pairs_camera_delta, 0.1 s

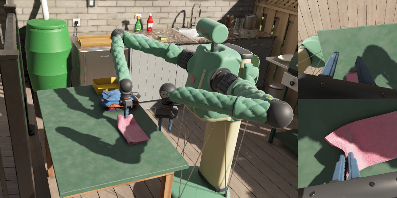R -149 111 2022, -1 95 33, 42 30 -86, 6. L 81 152 1585, -6 90 43, -99 -2 -10, 39. Base. Camera 1856, 7 -90 -44

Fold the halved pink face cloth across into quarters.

R: position x=+2 y=-4 z=-8 rotation rx=+1.5 ry=+0.0 rz=+0.5 grip=+1 | L: position x=+0 y=+0 z=+0
